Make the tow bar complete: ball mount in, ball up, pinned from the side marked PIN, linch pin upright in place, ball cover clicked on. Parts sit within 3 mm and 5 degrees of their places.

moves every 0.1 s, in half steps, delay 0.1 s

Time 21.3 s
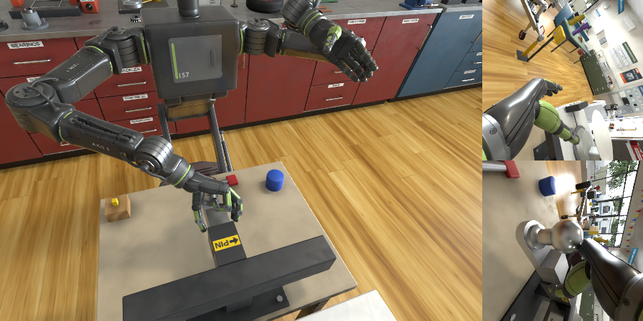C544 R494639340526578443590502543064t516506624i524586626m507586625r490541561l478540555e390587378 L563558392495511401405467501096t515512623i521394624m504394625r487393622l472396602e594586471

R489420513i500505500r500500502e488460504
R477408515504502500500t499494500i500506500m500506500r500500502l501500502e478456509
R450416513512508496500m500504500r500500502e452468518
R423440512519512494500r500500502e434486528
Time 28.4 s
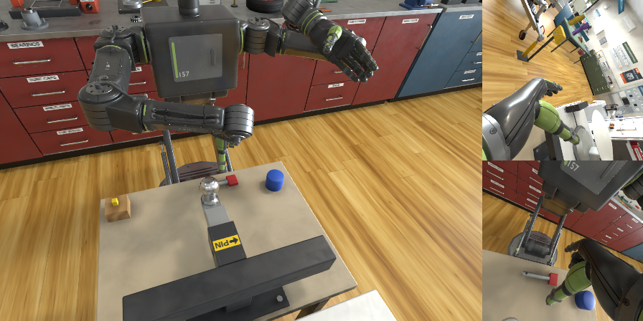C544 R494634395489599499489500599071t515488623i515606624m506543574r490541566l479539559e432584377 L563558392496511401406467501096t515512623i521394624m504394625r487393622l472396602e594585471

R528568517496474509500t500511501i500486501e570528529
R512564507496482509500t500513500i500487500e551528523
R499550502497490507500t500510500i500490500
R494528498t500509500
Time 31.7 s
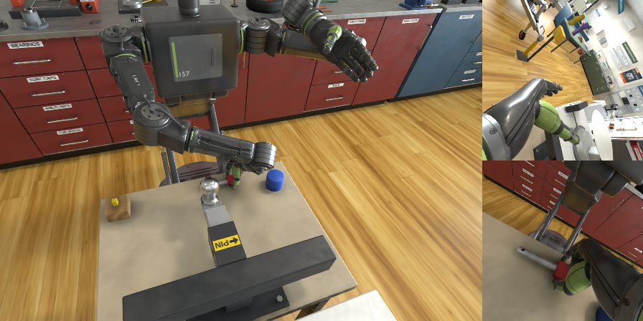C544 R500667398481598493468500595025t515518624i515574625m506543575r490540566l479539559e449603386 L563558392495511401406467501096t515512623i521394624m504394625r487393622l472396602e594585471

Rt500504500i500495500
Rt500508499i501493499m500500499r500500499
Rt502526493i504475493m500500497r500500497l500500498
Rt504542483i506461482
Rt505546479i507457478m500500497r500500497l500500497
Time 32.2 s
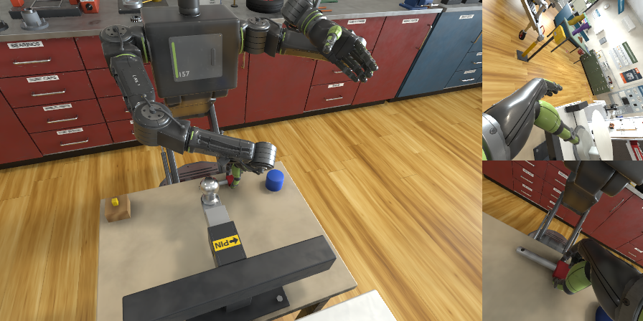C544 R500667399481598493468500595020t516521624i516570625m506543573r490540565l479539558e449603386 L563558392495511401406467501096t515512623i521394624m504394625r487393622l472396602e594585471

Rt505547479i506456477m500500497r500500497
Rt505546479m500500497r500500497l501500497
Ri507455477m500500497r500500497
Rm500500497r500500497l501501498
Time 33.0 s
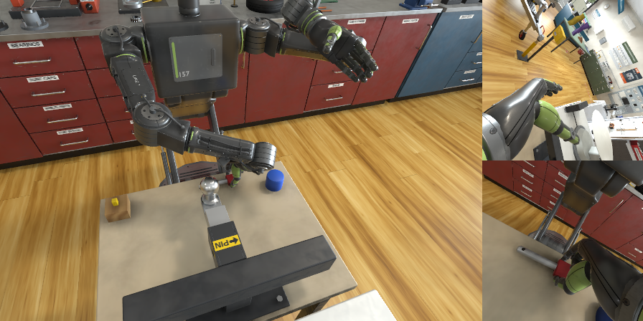C544 R500667399481598494468500595018t515525624i515572625m506544566r490540558l479539553e449603386 L563558392495511401406467501096t515512623i521394624m504394625r487393622l472396602e593585471

R493438502498506499500t504533488i506461484r500501498e482466485
R485436499500516500500t503525492i504468489m500500497l500501498e475466480
R477450498502526501500t503526492m500501498l500501499
R470470495501532503500t503532489i506465487r499501499
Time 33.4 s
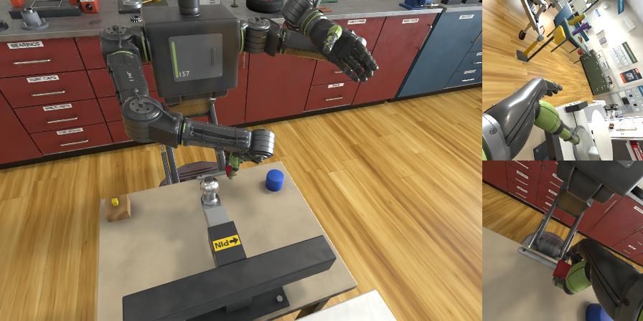C544 R497654398480598496478500598020t516523624i514571625m506544562r491541556l479541551e443596382 L563558392495511401406467501096t515512623i521394624m504394625r487393622l472396602e594585471

R467480496501536503500t504538485i507462484r499502500l500501500
R465482495502538501500t504542482i508459481m500501501
R467482496502536501500t505546479i506455477r500501500
R467482496501536503500e441492486
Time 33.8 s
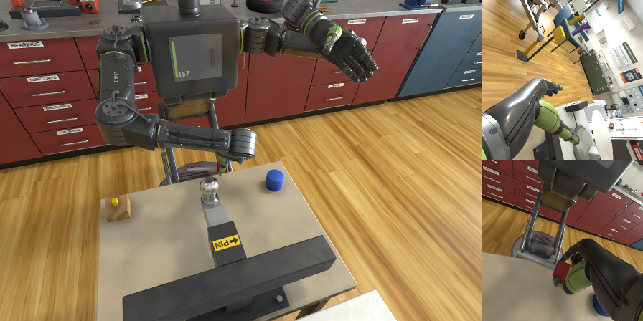C544 R490650397479598502505499600020t515523624i515571625m506545562r490543556l478542551e430596378 L563558392495511401405467501096t515512623i521394624m504394625r487393622l472396602e594585471

R466482494501536503500t506545479i508455477e436490489
R464484493500536500500e431490491
R463484490500538500500
R463484486502536501500
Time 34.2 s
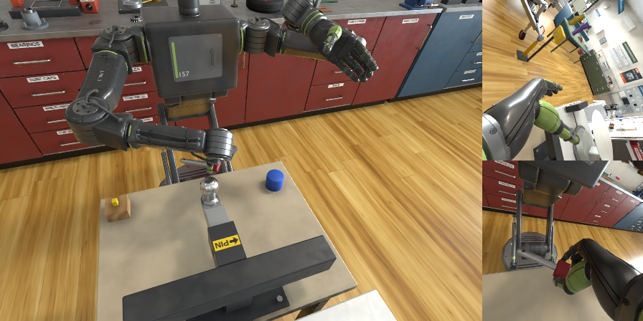C544 R484648396479598507528499596019t515524624i515572625m506545563r490543556l478542551e419594376 L563558392495511401406467501096t515512623i521394624m504394625r487393622l472396602e594585471

R461486479502536501500
R458488476502536501500
R455490472502538501500
R455490472502538501500
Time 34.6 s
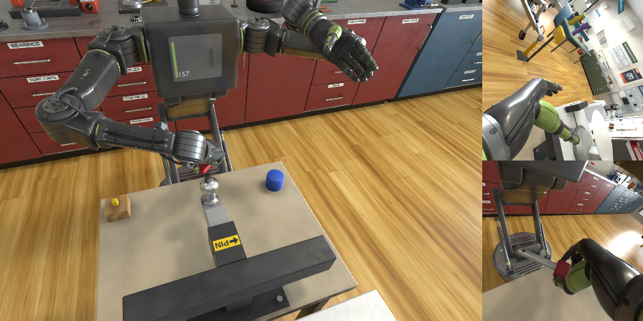C544 R476645392482597514553498585019t515524624i515572625m506545563r490543556l478542551e404593376 L563558392495511401406467501096t515512623i521394624m504394625r487393622l472396602e594585471

R455490472502536501500e428490516
R455490472503536499500e433490518
R455490472502536501500e437494521
R456488470502536501500e438492524
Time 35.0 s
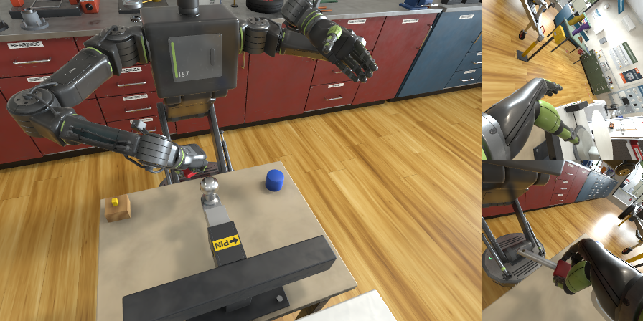C544 R466643385487597520577497564019t515524624i515572625m506545563r490543556l478542551e385592380 L562558392495511401405467501096t515512623i521394624m504394625r487393622l472396602e594585471

R456490470500536500500e439492526
R455490472500536500500e443492528
R455490472502536501500e444492530
R458490469502536501500e451490528
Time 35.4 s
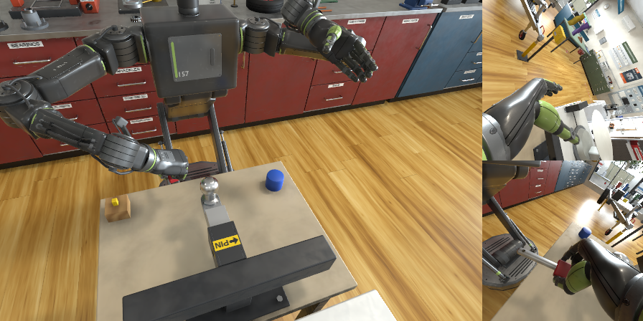C544 R458642379492597523590497544019t515524624i515572625m506545563r490543556l478542551e375590385 L562558392495511401405467501096t515512623i521394624m504394625r487393622l472396602e594585471

R465490468502536501500
R471490463503536499500
R477492459501536498500
R482494457500538500500
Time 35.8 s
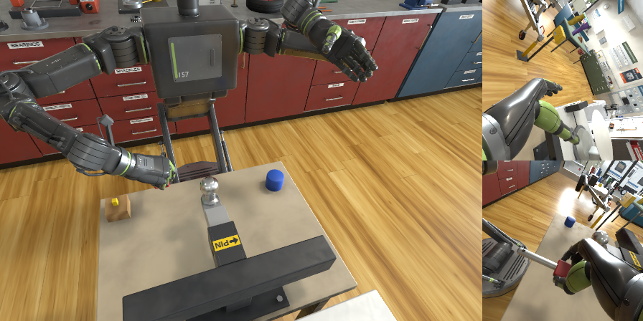C544 R451640371499597526598496518019t515524624i515572625m506545563r490543556l478542551e366589391 L562558392495511401405467501096t515512623i521394624m504394625r487393622l472396602e594586471

R488494453500538500500
R496494447501536498500
R501496447501536498500
R503496446500536500500
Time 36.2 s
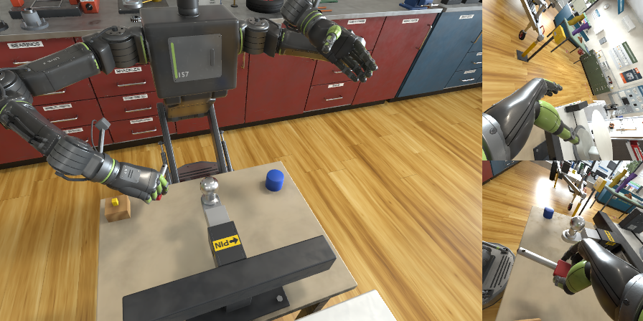C544 R449640360507596526600496491019t515524624i515572625m506545563r490543556l478542551e363589393 L562558392495511401405467501096t515512623i521394624m504394625r487393622l472396602e594585471

R501494445500536500500e503490497
R503494446501536498500
R503494446501538498500
R503496446500536500500
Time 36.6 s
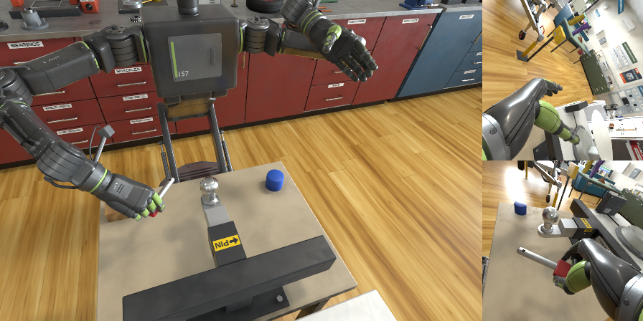C544 R450640348514596524593495464019t515524624i515572625m506545563r490543556l478542551e363587392 L562558392496511401405467501096t515512623i521394624m504394625r487393622l472396602e594585471

R503494446498536499500
R503494446499536497500
R503494446501538498500
R503494446501538498500e516486487
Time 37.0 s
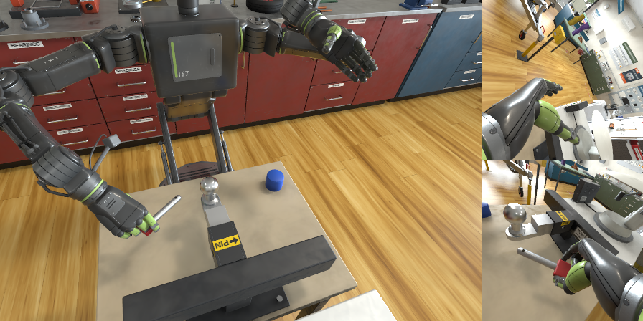C544 R451639336521596519580495441019t515524624i515572625m506545563r490543556l478542551e365587391 L562558392495511401405467501096t515512623i521394624m504394625r487393622l472396602e594585471

R503494446498536499500
R505494448498536499500
R511496449501538498500
R516500451501538498500
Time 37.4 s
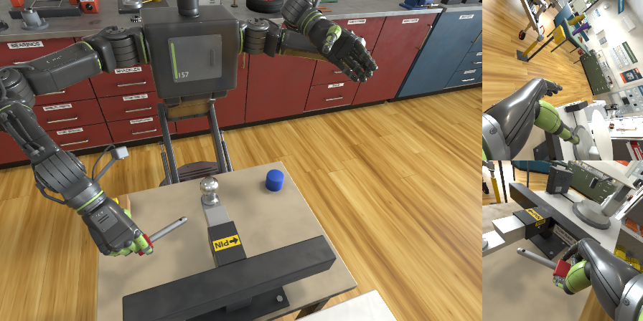C544 R453639322526596512558495419019t515524624i515572625m506545563r490543556l478542551e371584387 L562558392495511401405467501096t515512623i521394624m504394625r487393622l472396602e594586471

R526504459500536500500
R536506467500534500500
R534506477498526499500
R525504486498518499500
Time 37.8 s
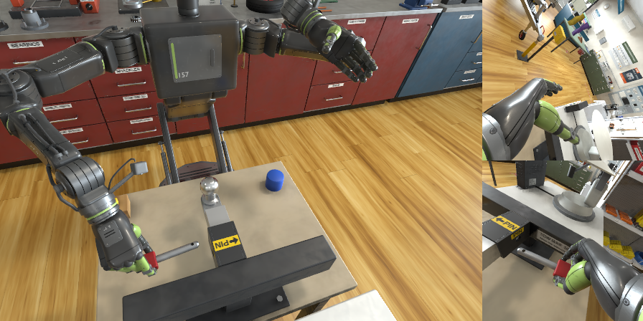C544 R460641314529596506537495407019t515524624i515572625m506545563r490543556l478542551e379583383 L562558392495511401405467501096t515512623i521394624m504394625r487393622l472396602e594586471

R511500493499510497500
R504498500
R499498502500502500500
hold
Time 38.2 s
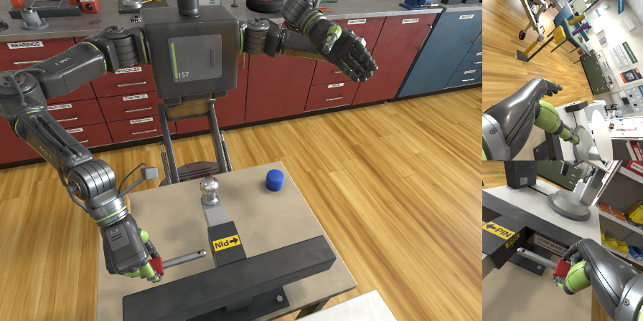C544 R461641313530595504533494406019t515524624i515572625m506545563r490543556l478542551e380583382 L562558392495511401405467501096t515512623i521394624m504394625r487393622l472396602e594586471

hold
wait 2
R501496503
hold
R501496503
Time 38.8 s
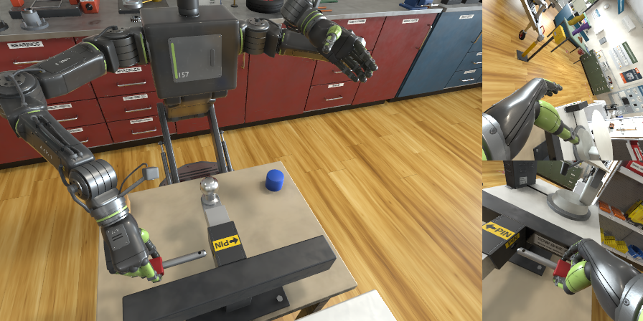C544 R462641313529595504532494406019t515524624i515572625m506545563r490543556l478542551e381583382 L562558392495511401405467501096t515512623i521394624m504394625r487393622l472396602e594586471

hold
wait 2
R506496502498502499500
R512496502t507543480i509453476e510494495
R516498504498502499500e513494494
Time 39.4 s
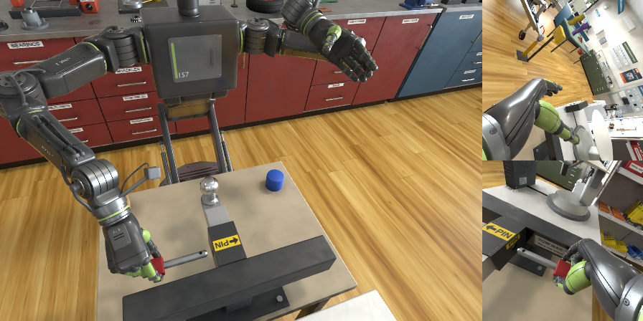C544 R463641313530595503532494405019t515524624i515572625m506545563r490543556l478542551e381582381 L562558392495511401405467501096t515512623i521394624m504394625r487393622l472396602e594585471

R516498504496502500500
R515498506
R515496506t503543480
R516496508
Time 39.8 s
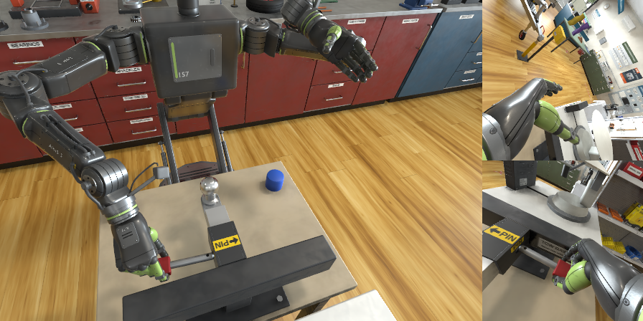C544 R466642313529596501531492405019t517524624i514572625m506545563r490543556l478542551e383582381 L562558392495511401405467501096t515512623i521394624m504394625r487393622l472396602e594585471

R520496510
hold
R517494511
R517494511
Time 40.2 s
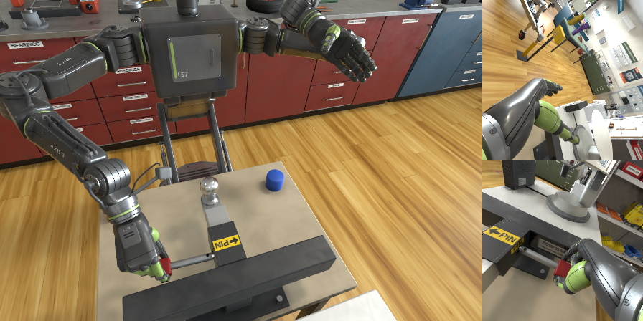C544 R466642313529596501530492405019t514525624i514573625m506545563r490543556l478542551e384582380 L562558391495511401405468501096t515512623i521394624m504394625r487393622l472396602e594585471

hold
hold
Rt509541481
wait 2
R504496506
R495496502
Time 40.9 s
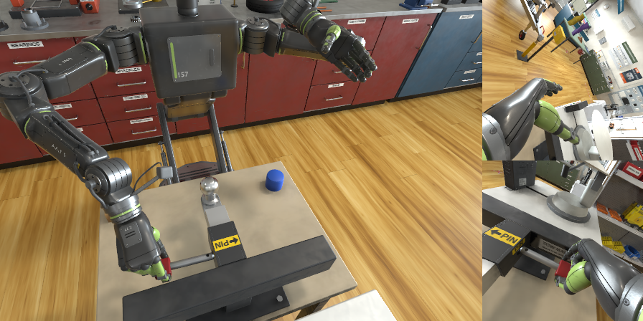C544 R467642313529596501530492405019t512526623i514573625m506545563r490543556l478542551e384582380 L562558392495511401405468501096t515512623i521394624m504394625r487393622l472396602e594585471

R487496500
R482496497
R484498496
R490498498
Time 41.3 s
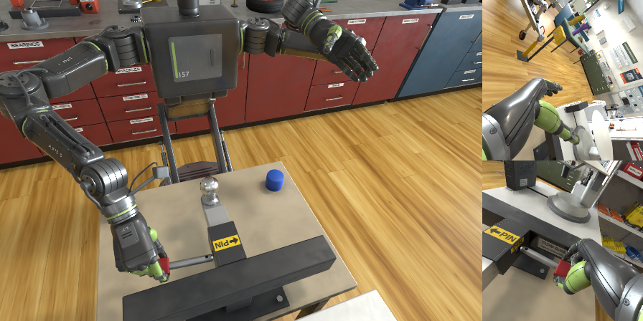C544 R465641313529596501531492405019t515525624i514573625m506545563r490543556l478542551e382583381 L563558392496511401405467501096t515512623i521394624m504394625r487393622l472396602e594585472

hold
hold
hold
R499496502498496499500
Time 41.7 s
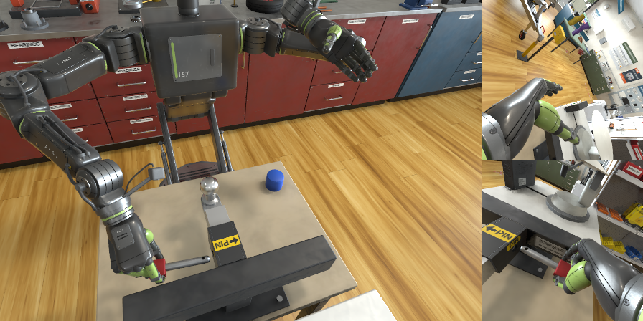C544 R464642313529596501531492405019t515525624i514573625m506545563r490543556l478542551e382583381 L562558392495511401405467501096t515512623i521394624m504394625r487393622l472396602e594585471

R499496502499492497500
R497496503499490497500
R497496503498492499500
R499496504498496499500
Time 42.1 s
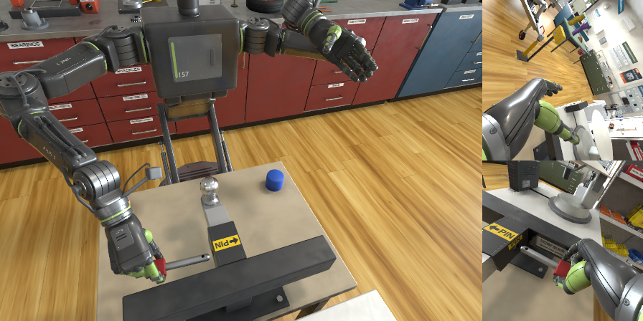C544 R463642313530595502535491407019t515525624i514573625m506545563r490543556l478542551e381583382 L562558392495511401405467501096t515512623i521394624m504394625r487393622l472396602e594585471

R501496503
hold
hold
R499496502500498500500
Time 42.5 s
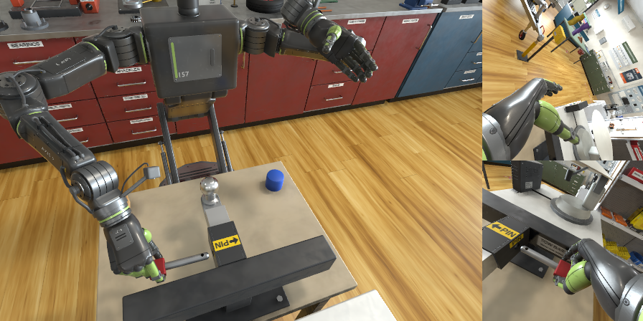C544 R463642313530595502537490408019t515525624i514573625m506545563r490543556l478542551e381583382 L562558392495511401405467501096t515512623i521394624m504394625r487393622l472396602e594585471

hold
hold
R507496505503498499500
R515496506504498500500
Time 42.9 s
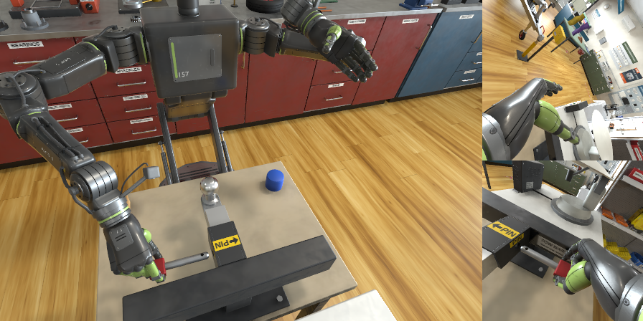C544 R464641313530595503538491408019t515525624i514573625m506545563r490543556l478542551e381583382 L562558392495511401405467501096t515512623i521394624m504394625r487393622l472396602e594585471

R517496506
R517496506e511494493
R516496508e512492496
R514496508
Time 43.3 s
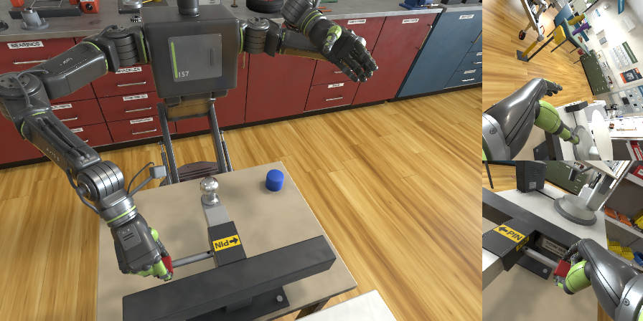C544 R468641314530595505539492408019t515525624i514573625m506545563r490543556l478542551e384582380 L562558392495511401405467501096t515512623i521394624m504394625r487393622l472396602e594585471

R509498505
hold
hold
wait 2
R514498508
